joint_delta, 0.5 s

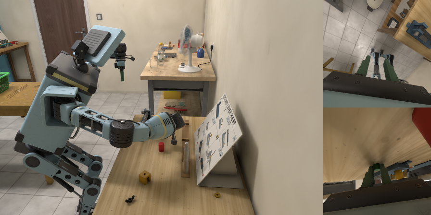R joints 114 45 -92 79 -49 80 -93, 527 -193 17, -34 61 -71, -87 -49 0, 19. L joints 141 71 -77 131 -60 98 -114, 354 268 210, 0 -19 -98, 0 -98 19, 39. Torso joints 324. Base. Camera 352 -1320 732, 15 89 -43, 98 -18 -1

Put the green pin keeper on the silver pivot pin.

R554434458449580518799491 L499500500500499500499500 B500500500
